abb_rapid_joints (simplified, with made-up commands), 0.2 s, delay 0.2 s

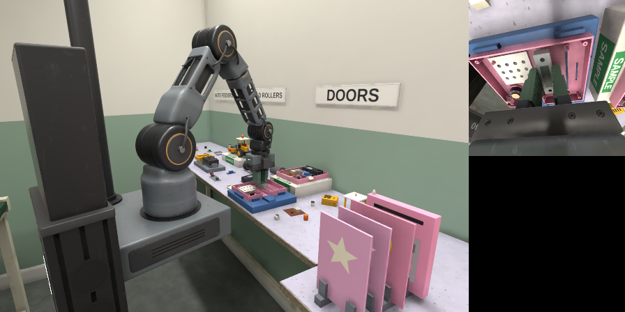R joints -8 29 118 0 33 -70, 453 58 61, 0 0 -100, 98 -21 0, 19. Torso joints 491. Base. Camera -227 -613 385, 62 75 -23, 77 -64 -2
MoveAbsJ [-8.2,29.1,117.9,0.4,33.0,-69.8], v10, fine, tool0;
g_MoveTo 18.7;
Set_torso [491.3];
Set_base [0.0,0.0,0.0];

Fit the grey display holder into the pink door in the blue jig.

MoveAbsJ [-8.2,30.5,117.9,0.5,31.5,-69.9], v40, fine, tool0;
g_MoveTo 9.8;
